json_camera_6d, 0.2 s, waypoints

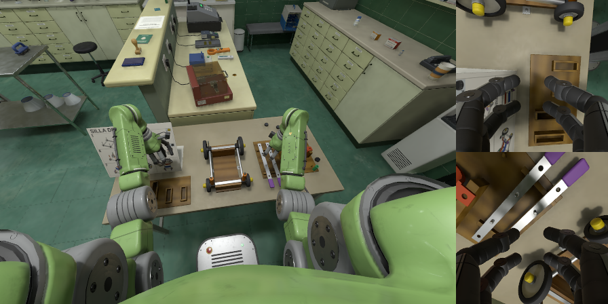R 218 4 784, -13 49 86, -57 67 -47, 28, tips 18 -22 146, 18 22 146, -18 23 146, -18 -22 147. L -286 28 715, 26 59 76, 14 76 -64, 29, tips 18 22 146, 18 -23 147, -18 -22 146, -18 23 147. Base. Head -8 56. Camera 793, 0 -56 -83
{"right": {"position": [0.218, 0.004, 0.784], "rotation": [0.808, 0.555, -0.197, -0.575, 0.669, -0.471], "gripper": 0.028, "thumb": [0.018, -0.022, 0.146], "index": [0.018, 0.022, 0.146], "middle": [-0.018, 0.023, 0.146], "ring": [-0.018, -0.022, 0.147]}, "left": {"position": [-0.286, 0.028, 0.715], "rotation": [0.956, -0.269, -0.115, 0.138, 0.759, -0.636], "gripper": 0.029, "thumb": [0.018, 0.022, 0.146], "index": [0.018, -0.023, 0.147], "middle": [-0.018, -0.022, 0.146], "ring": [-0.018, 0.023, 0.147]}, "base": [0.000, 0.000, 0.000], "head": [-0.140, 0.979]}

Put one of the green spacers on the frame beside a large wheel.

{"right": {"position": [0.270, 0.013, 0.794], "rotation": [0.847, 0.515, -0.135, -0.509, 0.708, -0.490], "gripper": 0.028, "thumb": [0.018, -0.022, 0.146], "index": [0.018, 0.022, 0.146], "middle": [-0.018, 0.022, 0.146], "ring": [-0.018, -0.022, 0.147]}, "left": {"position": [-0.286, 0.028, 0.715], "rotation": [0.956, -0.269, -0.114, 0.138, 0.758, -0.637], "gripper": 0.029, "thumb": [0.018, 0.022, 0.146], "index": [0.018, -0.023, 0.147], "middle": [-0.018, -0.022, 0.146], "ring": [-0.018, 0.023, 0.147]}, "base": [0.000, 0.000, 0.000], "head": [-0.138, 0.979]}
